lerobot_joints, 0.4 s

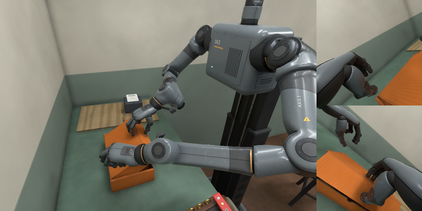R joints 25 37 -66 116 -9 -78 79, 501 -33 1007, 19 0 -98, 98 1 19, 44, tips 17 16 123, 26 77 124, 6 78 124, -13 40 67. L joints 26 51 -54 96 9 -13 59, 630 112 1012, 31 -38 -87, -82 36 -45, 35, tips 17 -21 124, 26 -72 125, 6 -73 125, -13 -40 67. Torso joints 828. Base. Camera 642 586 1495, -31 -82 -48, -94 34 2
{"right_j1.pos": 25.4, "right_j2.pos": 36.7, "right_j3.pos": -65.7, "right_j4.pos": 116.2, "right_j5.pos": -9.5, "right_j6.pos": -78.1, "right_j7.pos": 78.7, "right_grip.pos": 46, "right_thumb_x.pos": 16.9, "right_thumb_y.pos": 16.5, "right_thumb_z.pos": 123.4, "right_index_x.pos": 26.3, "right_index_y.pos": 77.0, "right_index_z.pos": 124.3, "right_middle_x.pos": 5.6, "right_middle_y.pos": 77.5, "right_middle_z.pos": 124.0, "right_ring_x.pos": -13.1, "right_ring_y.pos": 40.0, "right_ring_z.pos": 66.9, "left_j1.pos": 25.7, "left_j2.pos": 50.6, "left_j3.pos": -53.6, "left_j4.pos": 96.1, "left_j5.pos": 9.4, "left_j6.pos": -13.4, "left_j7.pos": 58.9, "left_grip.pos": 37, "left_thumb_x.pos": 17.0, "left_thumb_y.pos": -20.5, "left_thumb_z.pos": 123.8, "left_index_x.pos": 25.8, "left_index_y.pos": -72.4, "left_index_z.pos": 124.5, "left_middle_x.pos": 5.6, "left_middle_y.pos": -72.7, "left_middle_z.pos": 125.0, "left_ring_x.pos": -13.1, "left_ring_y.pos": -40.3, "left_ring_z.pos": 66.6, "t1.pos": 827.7, "forward.pos": 0.0, "left.pos": 0.0, "turn_left.pos": 0.0}

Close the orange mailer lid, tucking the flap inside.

{"right_j1.pos": 25.4, "right_j2.pos": 36.7, "right_j3.pos": -65.5, "right_j4.pos": 116.3, "right_j5.pos": -9.1, "right_j6.pos": -78.0, "right_j7.pos": 78.6, "right_grip.pos": 45, "right_thumb_x.pos": 16.3, "right_thumb_y.pos": 16.6, "right_thumb_z.pos": 123.5, "right_index_x.pos": 26.3, "right_index_y.pos": 77.0, "right_index_z.pos": 125.3, "right_middle_x.pos": 5.6, "right_middle_y.pos": 75.5, "right_middle_z.pos": 124.0, "right_ring_x.pos": -13.1, "right_ring_y.pos": 40.0, "right_ring_z.pos": 67.0, "left_j1.pos": 45.2, "left_j2.pos": 45.1, "left_j3.pos": -70.1, "left_j4.pos": 84.6, "left_j5.pos": 19.2, "left_j6.pos": -16.9, "left_j7.pos": 58.7, "left_grip.pos": 37, "left_thumb_x.pos": 17.0, "left_thumb_y.pos": -20.3, "left_thumb_z.pos": 123.8, "left_index_x.pos": 25.9, "left_index_y.pos": -72.2, "left_index_z.pos": 124.5, "left_middle_x.pos": 5.6, "left_middle_y.pos": -72.8, "left_middle_z.pos": 125.0, "left_ring_x.pos": -13.2, "left_ring_y.pos": -39.7, "left_ring_z.pos": 67.2, "t1.pos": 826.5, "forward.pos": 0.1, "left.pos": 0.0, "turn_left.pos": 0.0}
